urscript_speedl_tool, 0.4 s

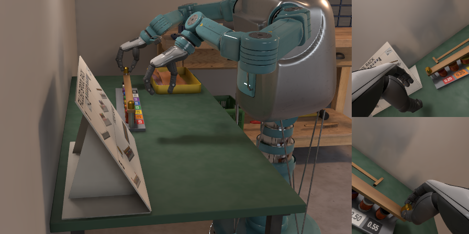R -191 433 1774, -17 98 -2, -98 -17 0, 14, tips 16 31 124, 22 60 126, 4 59 125. L -37 384 1312, -6 100 -2, 92 6 38, 47, tips 15 -16 125, 21 -78 125, 5 -78 126. Base. Camera 535, 1 34 94, 100 -3 0

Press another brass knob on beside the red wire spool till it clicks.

speedl(in_tool([0.001, -0.001, 0.010, 0.00, 0.00, 0.00]), a=5) # right
rq_move(255) # right
set_thumb([0.000, 0.000, 0.000]) # right
set_index([0.000, 0.000, 0.000]) # right
set_middle([0.000, 0.000, 0.000]) # right
speedl(in_tool([0.000, 0.000, 0.000, 0.00, 0.00, 0.00]), a=5) # left
rq_move(130) # left
set_thumb([0.000, 0.000, 0.000]) # left
set_index([0.000, 0.000, 0.000]) # left
set_middle([0.000, 0.000, 0.000]) # left
set_base([0.000, 0.000, 0.000])
